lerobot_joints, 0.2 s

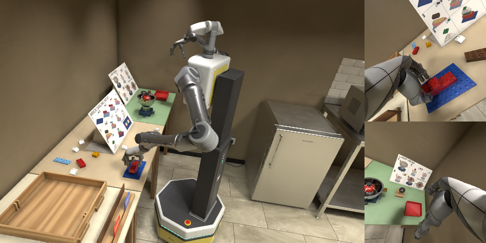R joints 14 79 16 131 76 -92 40, 505 -456 472, 0 0 -100, 100 0 0, 104, tips 9 -10 133, 25 112 135, 7 113 135, -11 113 131. L joints -57 52 15 127 -154 38 -139, 204 472 64, 0 0 -100, -94 -35 1, 40, tips 14 -21 134, 25 -77 135, 6 -77 135, -11 -46 63. Torso joints 829. Base. Camera -467 1309 951, 38 -79 -48, -87 -49 11
{"right_j1.pos": 14.4, "right_j2.pos": 78.6, "right_j3.pos": 16.0, "right_j4.pos": 130.5, "right_j5.pos": 75.5, "right_j6.pos": -92.5, "right_j7.pos": 40.2, "right_grip.pos": 100, "right_thumb_x.pos": 8.8, "right_thumb_y.pos": -10.0, "right_thumb_z.pos": 133.1, "right_index_x.pos": 24.9, "right_index_y.pos": 112.2, "right_index_z.pos": 134.9, "right_middle_x.pos": 6.5, "right_middle_y.pos": 112.7, "right_middle_z.pos": 135.3, "right_ring_x.pos": -11.4, "right_ring_y.pos": 113.1, "right_ring_z.pos": 131.3, "left_j1.pos": -57.2, "left_j2.pos": 52.2, "left_j3.pos": 14.9, "left_j4.pos": 127.3, "left_j5.pos": -153.6, "left_j6.pos": 37.9, "left_j7.pos": -139.1, "left_grip.pos": 38, "left_thumb_x.pos": 13.8, "left_thumb_y.pos": -21.3, "left_thumb_z.pos": 133.7, "left_index_x.pos": 25.1, "left_index_y.pos": -77.0, "left_index_z.pos": 135.5, "left_middle_x.pos": 6.4, "left_middle_y.pos": -77.0, "left_middle_z.pos": 135.2, "left_ring_x.pos": -10.6, "left_ring_y.pos": -45.5, "left_ring_z.pos": 62.7, "t1.pos": 829.1, "forward.pos": 0.0, "left.pos": 0.0, "turn_left.pos": 0.0}

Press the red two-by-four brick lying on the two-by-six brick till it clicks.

{"right_j1.pos": 14.4, "right_j2.pos": 78.6, "right_j3.pos": 15.9, "right_j4.pos": 130.5, "right_j5.pos": 75.5, "right_j6.pos": -92.4, "right_j7.pos": 40.2, "right_grip.pos": 100, "right_thumb_x.pos": 8.8, "right_thumb_y.pos": -9.9, "right_thumb_z.pos": 133.1, "right_index_x.pos": 24.9, "right_index_y.pos": 112.2, "right_index_z.pos": 134.9, "right_middle_x.pos": 6.5, "right_middle_y.pos": 112.7, "right_middle_z.pos": 135.4, "right_ring_x.pos": -11.4, "right_ring_y.pos": 113.0, "right_ring_z.pos": 131.4, "left_j1.pos": -57.7, "left_j2.pos": 52.4, "left_j3.pos": 15.5, "left_j4.pos": 128.0, "left_j5.pos": -153.1, "left_j6.pos": 38.2, "left_j7.pos": -139.0, "left_grip.pos": 39, "left_thumb_x.pos": 13.8, "left_thumb_y.pos": -22.5, "left_thumb_z.pos": 134.2, "left_index_x.pos": 25.1, "left_index_y.pos": -78.9, "left_index_z.pos": 135.5, "left_middle_x.pos": 6.4, "left_middle_y.pos": -78.5, "left_middle_z.pos": 135.5, "left_ring_x.pos": -10.6, "left_ring_y.pos": -44.7, "left_ring_z.pos": 68.6, "t1.pos": 829.1, "forward.pos": 0.0, "left.pos": 0.0, "turn_left.pos": 0.0}
